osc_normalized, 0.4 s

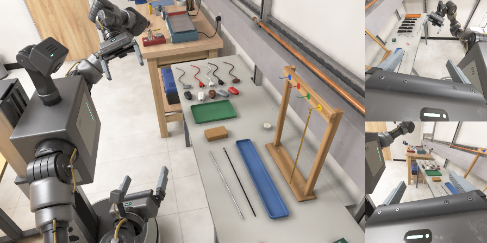R 352 -361 1108, 30 95 -7, 89 -25 38, 110. L 325 -14 1257, 17 -85 -50, -96 -3 -28, 110. Camera 426 -821 1656, 7 77 -64, 98 -16 -8

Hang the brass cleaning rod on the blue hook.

[0.302, 0.059, 0.024, 0.027, 0.085, -0.244, -0.78, 0.000, 0.000, 0.000, 0.000, 0.000, 0.000, -1.00]
